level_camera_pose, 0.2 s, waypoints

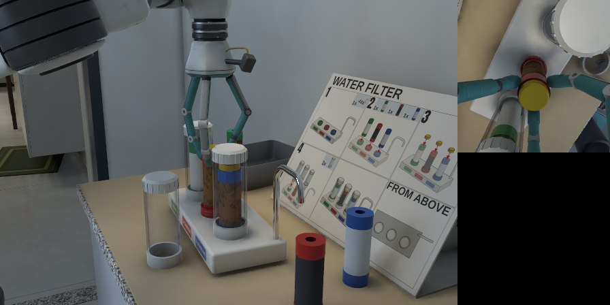R -32 259 837, 0 100 0, -94 0 -33, 34, tips 0 -24 199, 21 12 199, -19 11 199. Base. Camera 409, 0 29 96, 100 1 0
R492565459500600500406500467034t500500500i500500500m500500500 B500500500

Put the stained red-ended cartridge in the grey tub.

R492559459500600500406500467019t500512497i484491495m515492495
